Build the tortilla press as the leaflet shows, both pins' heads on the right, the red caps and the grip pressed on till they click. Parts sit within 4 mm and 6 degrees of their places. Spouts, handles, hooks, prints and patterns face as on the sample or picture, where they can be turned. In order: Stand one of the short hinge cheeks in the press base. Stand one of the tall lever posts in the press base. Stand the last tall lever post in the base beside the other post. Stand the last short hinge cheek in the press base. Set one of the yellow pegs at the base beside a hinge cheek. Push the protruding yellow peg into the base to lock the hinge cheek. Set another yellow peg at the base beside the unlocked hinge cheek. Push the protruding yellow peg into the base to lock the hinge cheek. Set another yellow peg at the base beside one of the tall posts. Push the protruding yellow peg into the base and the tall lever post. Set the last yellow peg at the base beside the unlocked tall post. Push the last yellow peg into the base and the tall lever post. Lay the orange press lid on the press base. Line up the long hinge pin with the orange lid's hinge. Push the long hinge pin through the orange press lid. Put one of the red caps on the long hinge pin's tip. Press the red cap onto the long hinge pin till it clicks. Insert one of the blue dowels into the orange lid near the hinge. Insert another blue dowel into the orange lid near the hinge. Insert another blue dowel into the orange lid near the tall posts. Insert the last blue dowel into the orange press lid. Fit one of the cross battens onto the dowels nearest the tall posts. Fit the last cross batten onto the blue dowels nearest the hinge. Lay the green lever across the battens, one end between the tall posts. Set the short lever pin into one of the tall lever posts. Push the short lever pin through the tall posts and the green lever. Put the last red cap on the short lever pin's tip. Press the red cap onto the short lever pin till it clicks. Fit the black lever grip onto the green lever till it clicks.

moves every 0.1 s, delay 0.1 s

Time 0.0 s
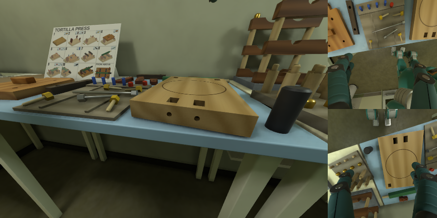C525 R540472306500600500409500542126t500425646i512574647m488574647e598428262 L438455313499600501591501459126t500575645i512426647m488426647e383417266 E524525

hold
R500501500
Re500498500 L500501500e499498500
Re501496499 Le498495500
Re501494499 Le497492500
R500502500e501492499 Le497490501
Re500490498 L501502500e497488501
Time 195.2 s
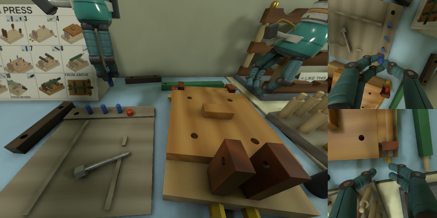C540 R570538322475597503512500599027t500478646i512522647m488522646e622456262 L474525316496600495480504598000t500507644i512486647m488499643e411461286 E500540

L562499502497514501500
L563500501498514500500
L562501501498513500500
L561503502498511500500t500490495i500516493
L557507502499509500500
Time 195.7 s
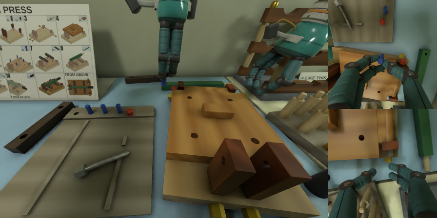C540 R570538323475597503512500599027t500478646i512522647m488522646e622456261 L508526317493599491504510599000t500507644i512486647m488499643e445463292 E500540

L540515501500505500500
L521521500500502499500
L506516500
L501506501
hold
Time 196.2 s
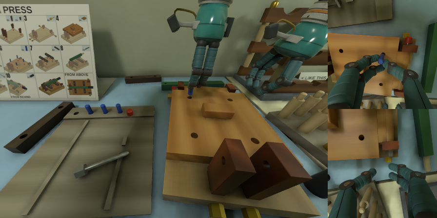C540 R570538323475597503512500599027t500478646i512522647m488522646e622456261 L520532317493599490509511599000t500507644i512487647m488499643e458467290 E500540

hold
L499505500501501498500t500487494i500518492m500505497
L498509499501501496500t500485492i500520491m500507496
L499509499t500484492m500508496
L500507500501500499500
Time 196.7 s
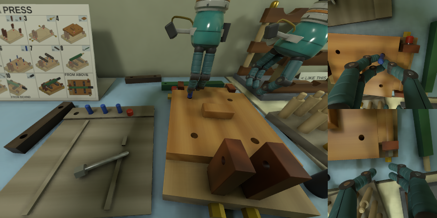C540 R570538323475597503512500599027t500478646i512522647m488522646e622456261 L520535317496600491511509599000t500507644i512487647m488500643e456469290 E500540

L501509500i500521490
L500511500
Lt500483491i500520491
L497503503t500486492i500509497m500509496
hold
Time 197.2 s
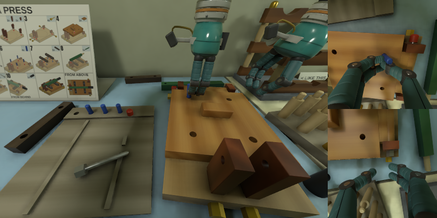C540 R570538323475597503512500599027t500478646i512522647m488522646e622456262 L520538317497600492511509599000t500502643i512497642m488498644e456470290 E500540

hold
L497501501
L497501500m500510495
L498502498t500486492
L498501498i500508497
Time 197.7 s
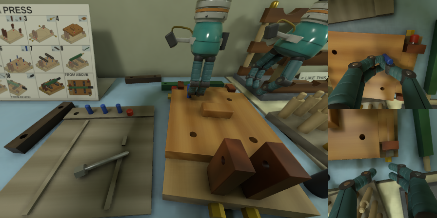C540 R570538323475597503512500599027t500478646i512522647m488522646e622456261 L520539316497600492511508599000t500502643i512498643m488498644e455470290 E500540

L498501498
hold
Li500508497
L498500501m500511496
L499500501i500507497
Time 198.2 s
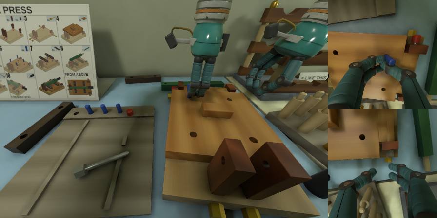C540 R570538323475597504512500599027t500478646i512522647m488522646e622456261 L520539315497600492511508599000t500502643i512498643m488498644e455470290 E500540

L500497501t500494496i500501499m500503498
L502495500t500509501i500489502m500490501
L503494500t500519502i500482503m500481502
L503495500t500520503i500482504m500482503
Lt500518502i500488502m500487502
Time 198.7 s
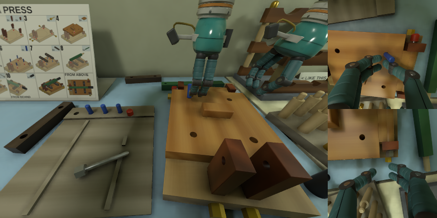C540 R570538323475597503512500599027t500478646i512522647m488522646e622456261 L521536315496600492511508599016t500517645i512484646m488484646e456469290 E500540

Lt500512501
Lt500502500
Lt500498500
Lt500496500
hold
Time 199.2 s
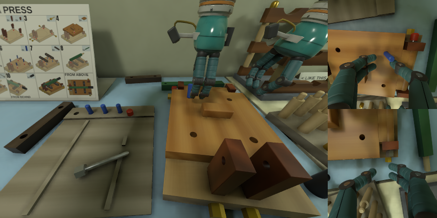C540 R570538323475597503512500599027t500478646i512522647m488522646e622456261 L521536315497600492511508599029t500524646i512479647m488479647e456469290 E500540

L500500504
L500500509
L500500510
L498500509
L495500507
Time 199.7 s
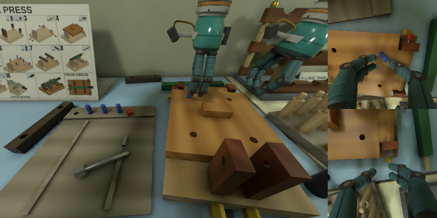C540 R570538323475597503512500599027t500478646i512522647m488522646e622456261 L521536319497600492511509599027t500523646i512479647m488479647e457469290 E500540

L493500504
L495500502
hold
hold
L502500500t500495500i500504500m500504500
L503500499i500505500m500505500
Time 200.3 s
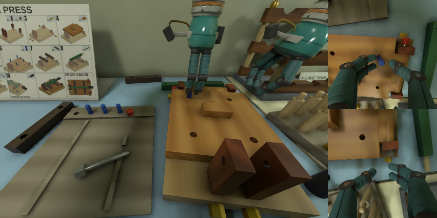C540 R570538323475597503512500599027t500478646i512522647m488522646e622456261 L519536320497600492511508599026t500522646i512479647m488479647e456469290 E500540

Lt500494500i500505500m500505500
Lt500494500i500505500m500505500
Lt500494500i500505500m500505500
Lt500494500i500505500m500505500
Lt500494500i500500499m500505500
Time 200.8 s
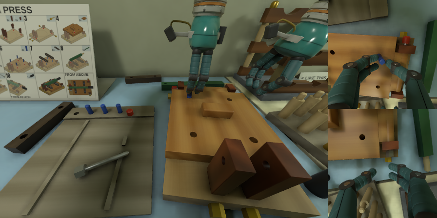C540 R570538323475597503512500599027t500478646i512522647m488522646e622456262 L520536320497600492511508599010t500513646i512485647m488487647e457469290 E500540

L500500499t500494500m500505500
L500500497t500499500m500505500
L500500495m500506500
L499501494t500496498m500501499
L499501496t500490496i500504499m500504498
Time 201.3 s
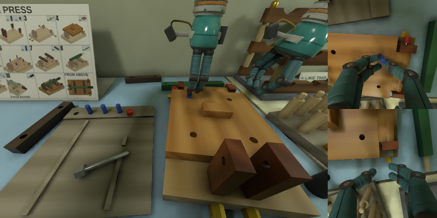C540 R570538323475597503512500599027t500478646i512522647m488522646e622456261 L520536318497600492511508599006t500512646i512484646m488493647e456469290 E500540

L499501498t500485493i500508497m500506496
Lt500483492i500511497m500509496
Li500508497
hold
Lt500497498i500501500m500503498
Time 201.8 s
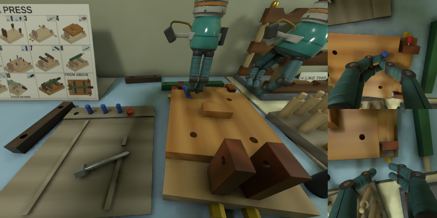C540 R570538323475597503512500599027t500478646i512522647m488522646e622456261 L520536318497600492511508599000t500501642i512492644m488495645e455469290 E500540

Lt500509502i500493502m500493501
Lt500520503i500487502m500485501
Lt500520503i500487503m500484502
hold
Li500496501
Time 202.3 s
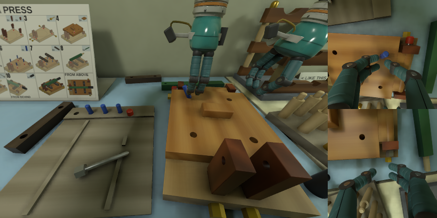C540 R570538323475597503512500599027t500478646i512522647m488522646e622456261 L520536318497600492511508599021t500519645i512481646m488482646e455469290 E500540

hold
hold
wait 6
L498500501
L495501502
L493501503
